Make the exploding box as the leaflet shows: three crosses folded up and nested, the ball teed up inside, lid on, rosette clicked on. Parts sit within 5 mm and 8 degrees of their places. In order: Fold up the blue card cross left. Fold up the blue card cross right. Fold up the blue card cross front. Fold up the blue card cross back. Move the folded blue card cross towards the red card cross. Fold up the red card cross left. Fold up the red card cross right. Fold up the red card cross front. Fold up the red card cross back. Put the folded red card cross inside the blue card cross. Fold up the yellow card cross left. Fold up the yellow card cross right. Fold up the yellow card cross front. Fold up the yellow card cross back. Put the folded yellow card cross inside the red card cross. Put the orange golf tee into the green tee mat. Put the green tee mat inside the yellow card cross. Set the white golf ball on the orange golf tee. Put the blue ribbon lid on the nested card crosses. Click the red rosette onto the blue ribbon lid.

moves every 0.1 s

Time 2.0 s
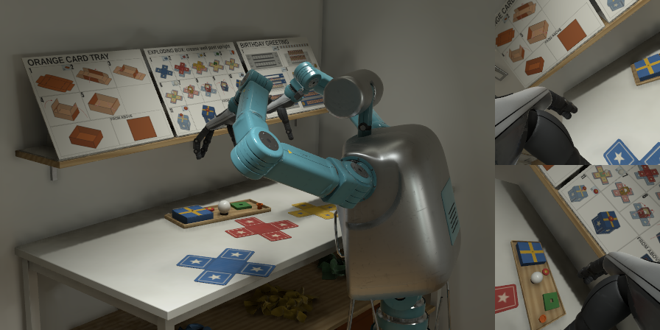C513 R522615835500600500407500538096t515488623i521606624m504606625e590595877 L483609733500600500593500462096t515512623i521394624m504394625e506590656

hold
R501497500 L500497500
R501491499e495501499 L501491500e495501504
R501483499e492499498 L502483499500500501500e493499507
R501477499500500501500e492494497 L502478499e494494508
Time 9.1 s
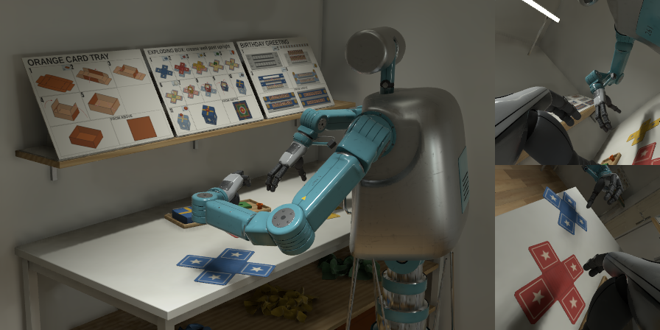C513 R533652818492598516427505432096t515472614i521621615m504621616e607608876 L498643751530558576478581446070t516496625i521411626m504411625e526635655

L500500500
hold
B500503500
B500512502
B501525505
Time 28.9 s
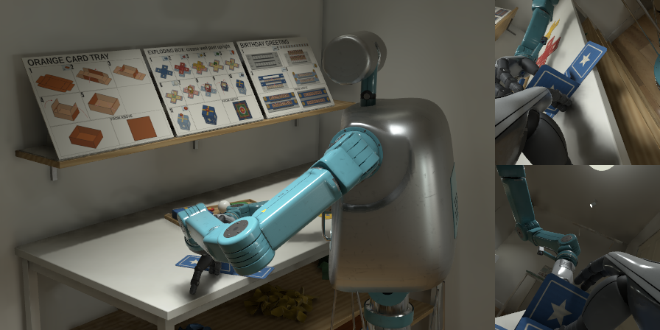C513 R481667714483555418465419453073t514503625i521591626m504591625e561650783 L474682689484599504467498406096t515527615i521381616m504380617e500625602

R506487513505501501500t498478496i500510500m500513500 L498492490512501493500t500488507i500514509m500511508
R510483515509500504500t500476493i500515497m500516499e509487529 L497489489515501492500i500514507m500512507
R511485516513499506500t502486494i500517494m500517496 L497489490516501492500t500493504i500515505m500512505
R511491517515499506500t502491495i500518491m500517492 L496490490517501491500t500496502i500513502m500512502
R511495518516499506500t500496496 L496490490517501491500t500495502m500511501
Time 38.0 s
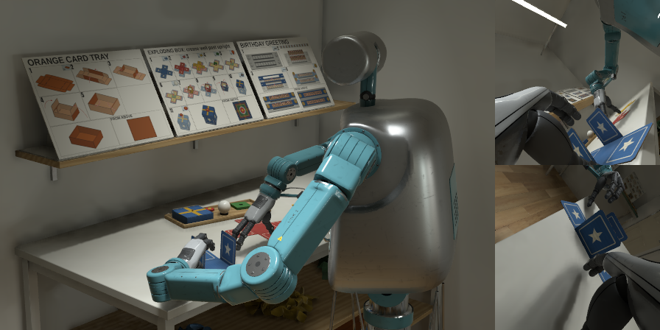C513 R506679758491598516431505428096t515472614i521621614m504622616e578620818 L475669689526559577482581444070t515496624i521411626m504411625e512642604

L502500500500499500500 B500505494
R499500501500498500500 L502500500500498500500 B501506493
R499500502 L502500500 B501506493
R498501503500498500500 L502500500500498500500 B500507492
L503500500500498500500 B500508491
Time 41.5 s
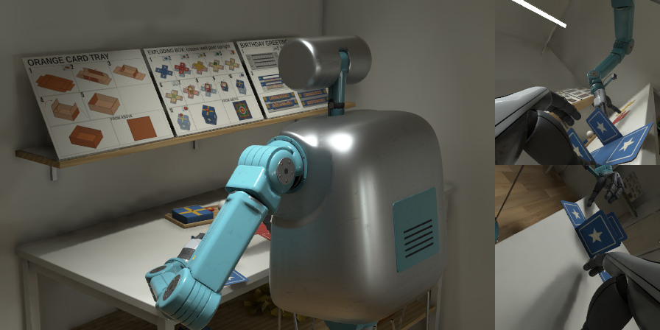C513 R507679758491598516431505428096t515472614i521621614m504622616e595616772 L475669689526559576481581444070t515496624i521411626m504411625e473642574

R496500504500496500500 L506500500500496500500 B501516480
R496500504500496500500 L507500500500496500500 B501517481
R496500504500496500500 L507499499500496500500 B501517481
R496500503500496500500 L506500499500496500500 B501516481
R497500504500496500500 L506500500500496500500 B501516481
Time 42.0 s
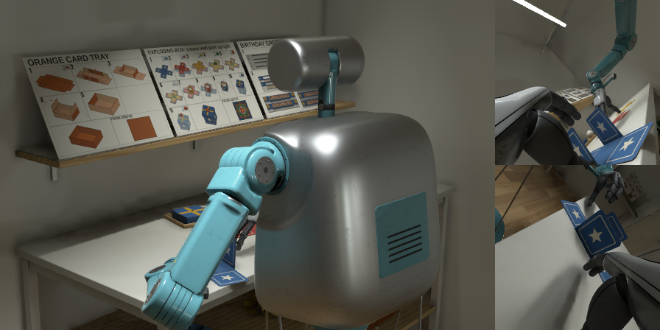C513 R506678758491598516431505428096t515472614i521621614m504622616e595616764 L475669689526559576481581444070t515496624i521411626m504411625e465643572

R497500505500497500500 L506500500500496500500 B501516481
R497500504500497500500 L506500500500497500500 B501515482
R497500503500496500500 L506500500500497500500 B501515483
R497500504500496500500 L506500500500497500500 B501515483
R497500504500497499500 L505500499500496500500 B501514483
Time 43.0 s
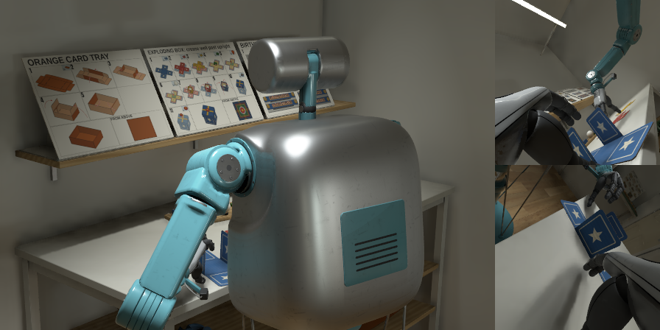C513 R507679758491598516430505429096t515472614i521621614m504622616e592617749 L475669689526559576481581444070t515496624i521411626m504411625e453646571

R497500503500497500500 L505500500500497500500 B501512486
R497500503500497500500 L503500500500497500500 B501511487
R498500503500498500500 L503500499500498500500 B500511488
R498500502500498500500 L504500500500498500500 B500510488
R498500502500498500500 L504500500500498500500 B501510489
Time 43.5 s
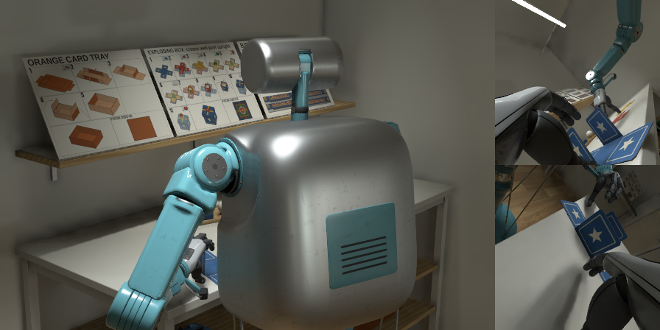C513 R507678758491598516430505429096t515472614i521621614m504622616e590617743 L475669689527559576481581444070t515496624i521411626m504411625e449647571

R498500502500498500500 L504500500500498500500 B501509490
R498501502500498500500 L503500500500498500500 B500508490
R499500502500498500500 L503500500500498500500 B500508490
R499500502500498500500 L503500500500498500500 B500507491
R498500502 L502500500 B501506493
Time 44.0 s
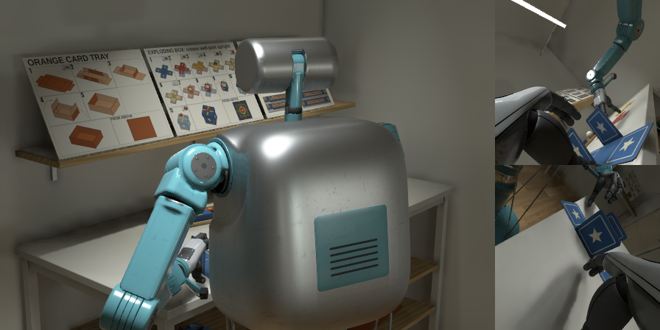C513 R507679758491598516430505429096t515472614i521621614m504622616e588617739 L475669690527559576481581444070t515496624i521411626m504411625e446648571

R499500502500499500500 L503500500500499500500 B501506494
R499500502500499500500 L503500500500499500500 B500506494
R499500501500498500500 L502500499500499500500 B500505494
L501500499500499500500 B500504495
R500500501 L501500501500499500500 B500503496
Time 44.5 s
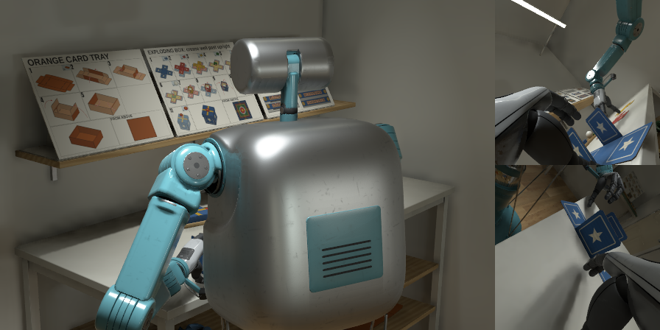C513 R507679758491598516430505429096t515472614i521621614m504622616e587618737 L475669689527559576481581444070t515496624i521411626m504411625e444648571

R499500501
L501500500 B500502498
L501500500
hold
hold
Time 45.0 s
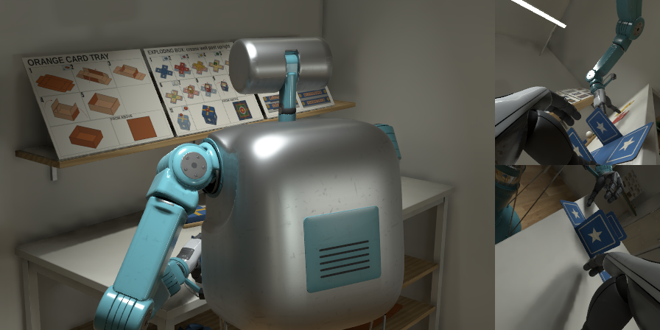C513 R507679758491598516430505429096t515472614i521621614m504622616e586618736 L475669690527559576481581444070t515496624i521411626m504411625e443649571

hold
R500498496500502500500 L500493508498505502500
R501497492500503500500 L500487515496511503500
R501497489500504500500 L499484518495513504500
R501496487500505500500 L500484517495513504500
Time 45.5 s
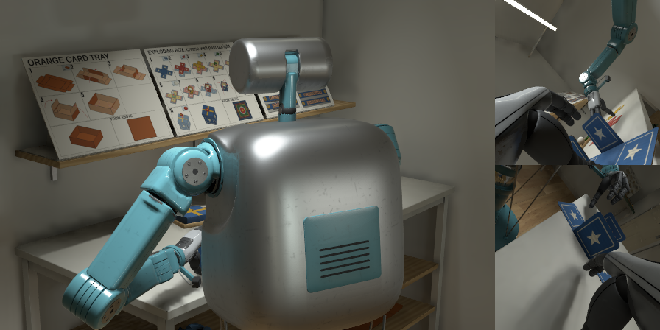C513 R507678756491598516427505431096t515472614i521621614m504622616e589617736 L475665694533563571472578444070t515496624i521411626m504411625e424643583

R502496484500506500500 L500484516495513504500
R502498483500507500500 L498485516495513504500
R502500482499507500500 L498486517495512504500
R501501482499507500500 L498486519495513505500
R501502483500507500500 L498487520494514505500e480464544
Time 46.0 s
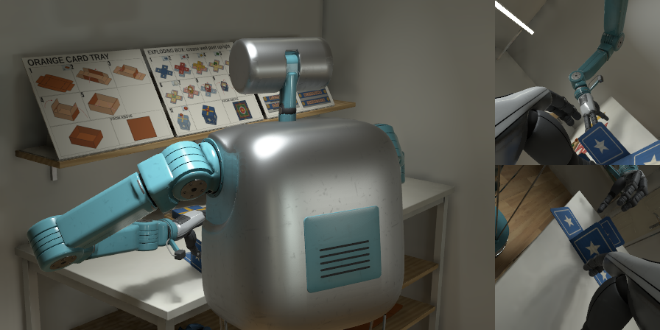C513 R508677747494598517420505441096t515472614i521621614m504622616e596617734 L476658702542571556454570445070t515496624i521411626m504411625e402624608

R501504484500507500500 L498488522494514505500
R501505485500506500500 L498489523494515505500
R501505488500504500500 L498490524494515505500
R500505490499503500500 L498491524494515505500
R500504492499503500500 L499493520495512505500
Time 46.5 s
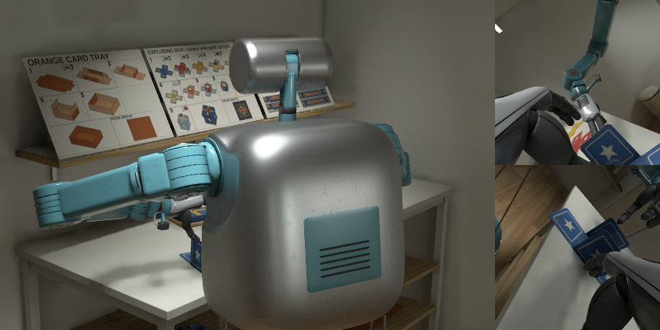C513 R508679739496598517413505450096t515472614i521621614m504622616e599618732 L475652715548582533432558455070t515496624i521411626m504411625e400612629

R500503494500503500500 L499494515496509504500
L500497508498505502500
L500499503
hold
hold
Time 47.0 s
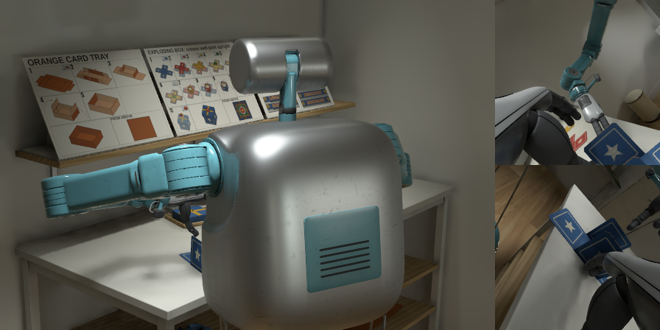C513 R508680737496598518412505453096t515472614i521621614m504622616e599619732 L474651719547584526426554459070t515496624i521411626m504411625e402610636

hold
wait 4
R492494496498500501500t500502501i500499501m500499501 L489504494501500497500e498505489
R482487491496499503500t500510504i500494503m500496501 L478509488503500495500e498517477
R473481485493499504500t500503501i500499501m500498501 L466513482505500492500e501530466
R468477482491499504500t500510504i500493503m500495502 L459516478505501490500e506536462
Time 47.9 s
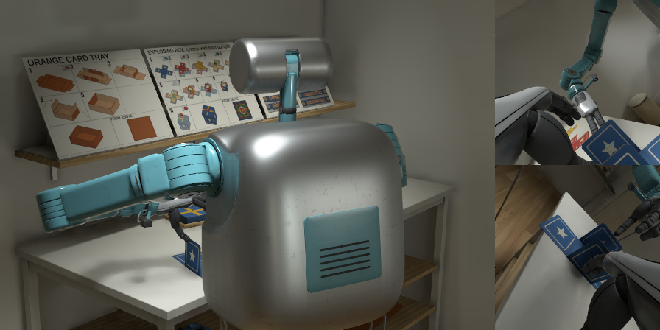C513 R501675733493599512412499452096t515478617i521618616m504619617e595619733 L466654714553580529430560462070t515496624i521411626m504411625e401617627

R464474480491499504500t500497499i500501500m500500501 L455518475506501489500e510534464
R463473480491500505500t500503501i500498501m500499500 L455519475506500489500e513531471
R465475481491500505500t500495498i500503499m500502500 L457518476506500489500e515528480
R469478483491499505500 L462517479505501490500e516525489
R475481487493499504500m500501500 L469514483504501492500e514519496
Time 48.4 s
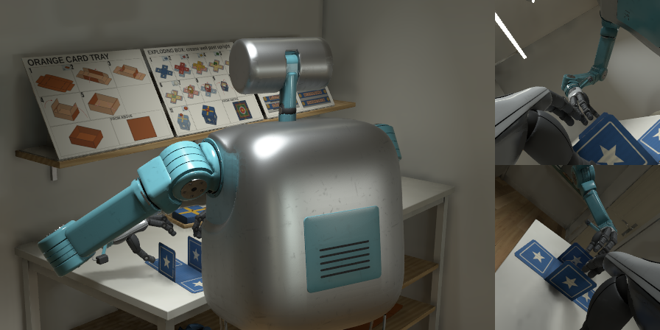C513 R482661723484599495414484452096t515477616i521618616m504619618e580620736 L443662702568564536444577470070t515496624i521411626m504411625e408633613

R481486490495499503500t500498499 L476511487503500494500e510513500
R489492494 L487506492502500497500e506507501
R496497497499500501500
R500500500
hold
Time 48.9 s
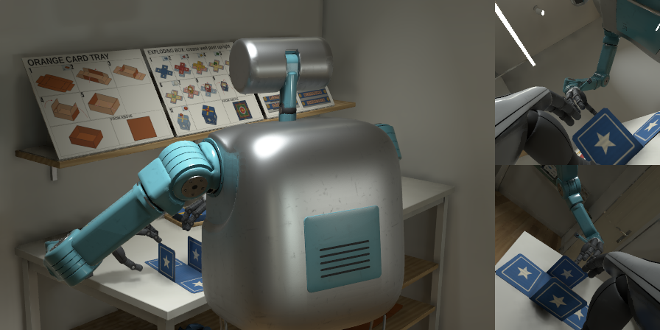C513 R477657720481598490415479452096t515475616i521618616m504619618e576620736 L437665698571559538448581473070t515496624i521411626m504411625e411637613

hold
hold
R493500496500499500500 L493500496
R485500491500498500500 L485500490e501502497
R477500485500496499500 L478500485e501503495
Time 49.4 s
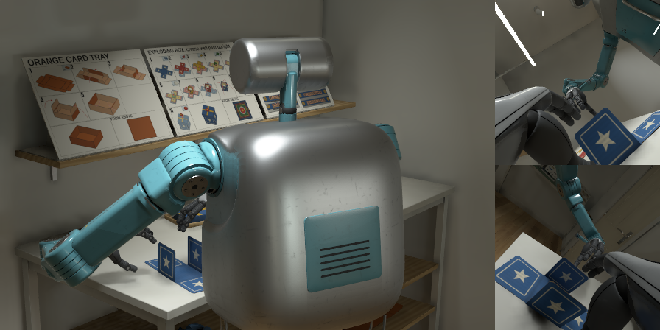C513 R472657717482598489416479451096t515475615i521618616m504619618e572620736 L433665695571559538448581473070t515496624i521411626m504411625e411637612

R473500482500496499500e469498498 L475500482499500499500e501502496
R472500482500496500500e469497496 L473499481
R474499483500496500500 L475499482
R478500485500496500500 L478500485
R482500489500497500500 L483500488
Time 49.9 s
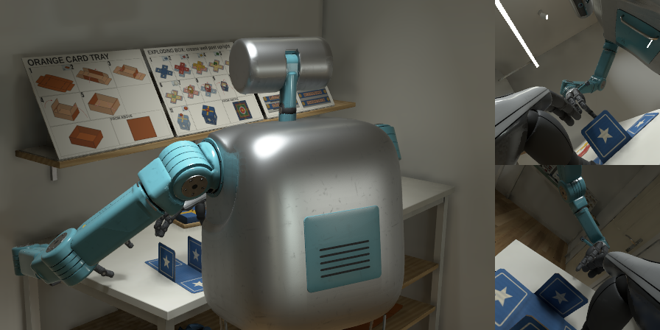C513 R459658708484598488420480444096t515475615i521618616m504619618e556620733 L419665686572559538449581472070t515496624i521411626m504411625e410635611

R490500494 L490500493
hold
R500500500500500501500
hold
hold
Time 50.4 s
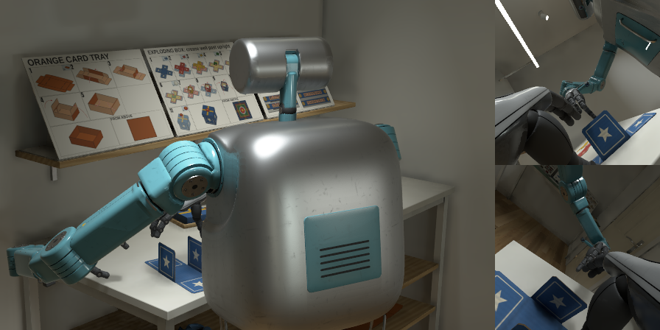C513 R457657707483598488420479444096t515475615i521618616m504619618e554620732 L418665685572559538448581472070t515496624i521411626m504411625e409635611

R501509501503500496500t500502501i500497502m500497502
R502520502506500492500t500508505i500492505m500491505
R501527501507500491500t500512507i500488507m500488507
R500529500507500492500i500488507m500488506
R500526499505500494500t500507503i500490504m500490503
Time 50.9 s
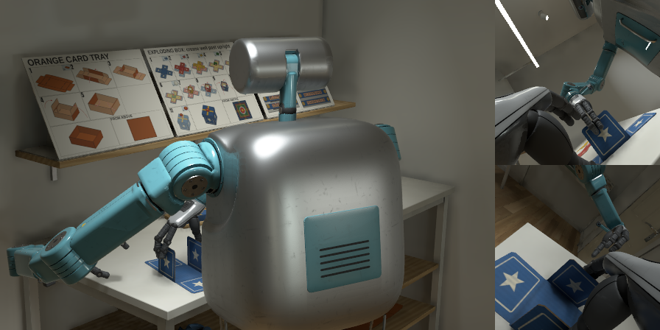C513 R458670708496600497418496442096t515486622i521606624m504606625e549620731 L418665685572559538448581472070t515496624i521411626m504411625e409635611

R500521500504500495500t500506502i500496502m500496501
R500512500i500499501m500497500
R500505500t500502501i500498501
hold
Rt500502500
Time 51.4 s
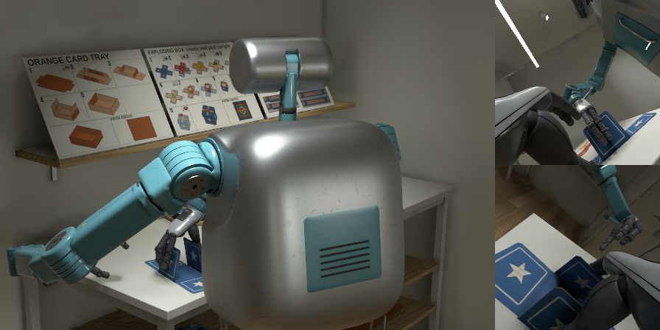C513 R458674708500600500418500442096t515490624i521602626m504602625e547621729 L418665685572559538448581472070t515496624i521411626m504411625e409635611

Rt500514503i500493502m500496501
Rt500527503i500486503m500492501
Rt500501500i500502499m500498500
Rt500498498i500501498m500496499
Ri500498498m500496500
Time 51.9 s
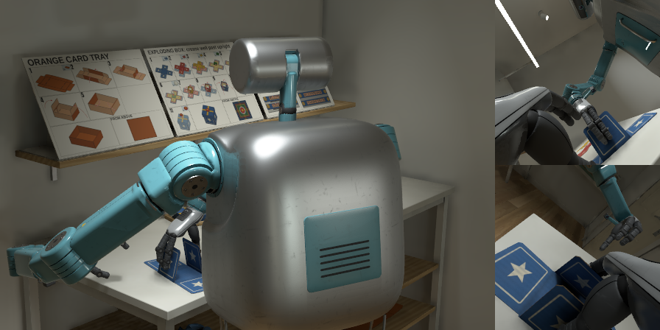C513 R458674708500600500418500442080t515501625i521596626m504596625e547621729 L418665685572559538448581472070t515496624i521411626m504411625e409635611

Rt500498499i500493499m500496500
Rt500503500i500497500m500495500
Rt500503500m500499500
Rt501520500i500490500m500494499
Rt502535496i500478499m500489499
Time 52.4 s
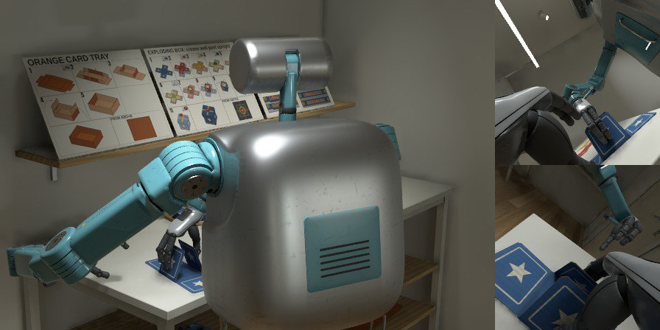C513 R458674708500600500418500442061t516512625i521586626m504589625e547621729 L418665685572559538448581472070t515496624i521411626m504411625e409635611

Rt502539493i500474497m500486498
R500500500500502500500t501524494i500482497m500488499
R500500500500512499500t500511496i500487497m500485498
R500500500500524499500t499481504i500512502m500506501
R500500500500535500500t499487504i500504502m500498501
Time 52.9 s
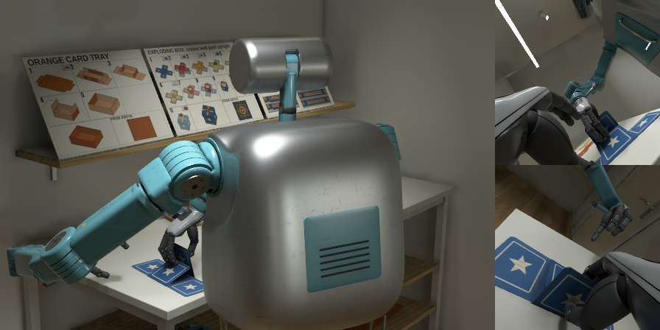C513 R458674708501600500407501464025t516532622i521569625m504576624e549621730 L418665685572559538448581472070t515496624i521411626m504411625e409635611

R500501499500541500500t499474504i500519502m500515501
R500500499500544500500t499488502i500505501m500499501e504519491
R499499500500546501500t499487501i500509500m500505500
R499499500500531501500t500488500i500509500m500506500
R500499500500512500500t500488500i500511500m500510500
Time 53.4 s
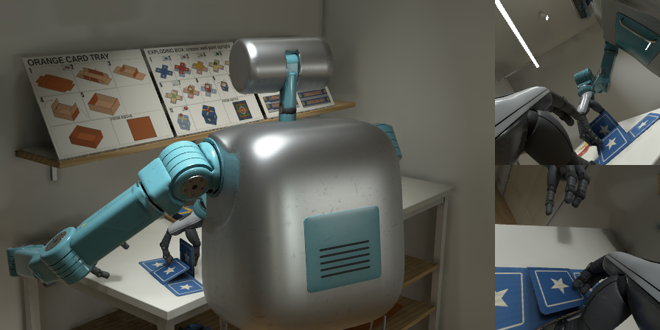C513 R458674708500600500405500530059t515510624i521584626m504584625e551629726 L418665685572559538448581472070t515496624i521411626m504411625e409635611

hold
hold
R500500500500500500500
R500500500500502500500
R500500500500507500500
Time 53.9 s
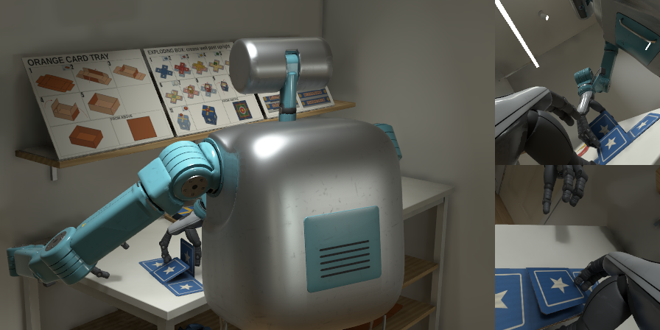C513 R458674708500600500406500533070t515504625i521589626m504589625e550630726 L418665685572559538448581472070t515496624i521411626m504411625e409635611

R500500500500512500500
R500500500500514500500
R500501500500515500500
R500501500501515500500
R500501500501518500500
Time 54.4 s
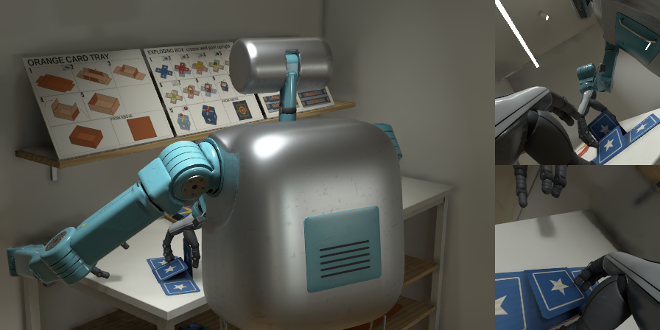C513 R458674708500600500418500557070t515504625i521589626m504589625e547633722 L418665685572559538448581472070t515496624i521411626m504411625e409635611

R500500500500529500500
R500500500500540500500e473505478
R499500499500545500500e466492482
R500500499501542499500e465484486
R500500500501525499500
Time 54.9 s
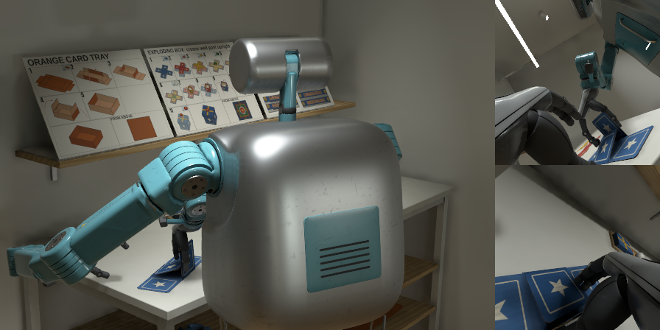C513 R458674708500600500475500597071t515504625i521589626m504589625e533632713 L418665685572559538448581472070t515496624i521411626m504411625e409635611

hold
R500500500500501500500
hold
R500500500
R500497500500498500500t500496500i500504500m500504500e500495504
R500488500501494499500t500491500i500510500m500510500e500486512 L501500501
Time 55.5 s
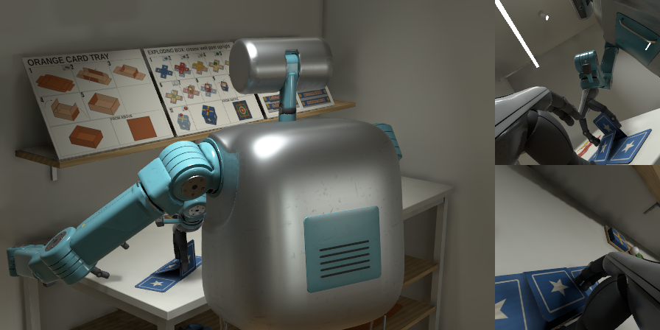C513 R458674708500600500476500597072t515503625i521590626m504590625e531631712 L418665685572559538448581472070t515496624i521411626m504411625e409635611

R500478500501489499500t500486499i500511500m500515500e500478518 L503501502
R500471501501484498500t500484496i500515496m500517498e501470523 L504502503
R502469501501482498500t500483493i500516493m500517494e503464525 L504502503
R507474502501482498500t500484492i500516491m500517491e508467525 L505502503
R512481504501482498500t498487492i500513491m500512492e515477522 L505502503
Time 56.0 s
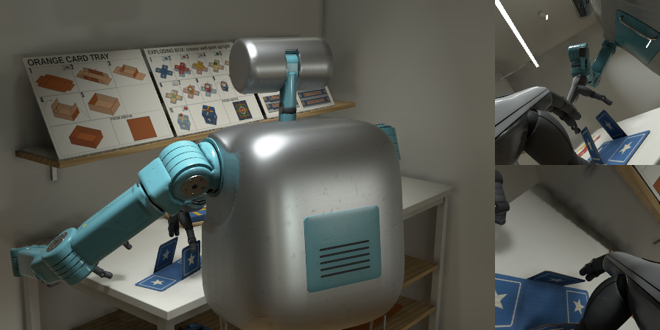C513 R459660709502600503450498587096t515479619i521613620m504615620e533615724 L420666686572559538448581472070t515496624i521411626m504411625e410636611

R519490507501482497500t497493495 L506502504
R525496508501482497500t501497497i500504497 L507502505
R530502509501482498500t502499499 L507502505
R532505510501482498500 L506502505
R532507511501481498500 L505502504
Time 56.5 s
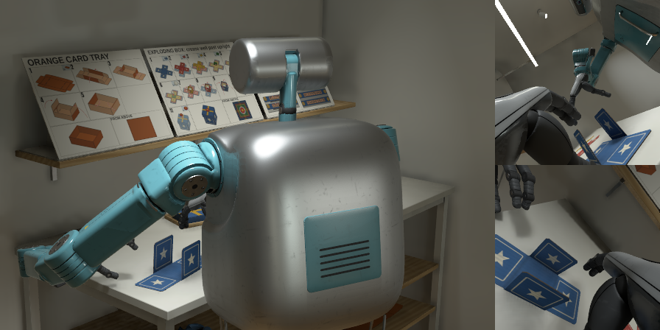C513 R473658713505600507424499565096t514473614i521621614m504622615e551611735 L423667689572559538448581472070t515496624i521411626m504411625e411637612

R532507511502482498500 L505502504
R532507510502482497500 L505502504
R532507510501482497500 L505501503
R531509510501482498500 L504501503
R528511509501482498500 L504501503
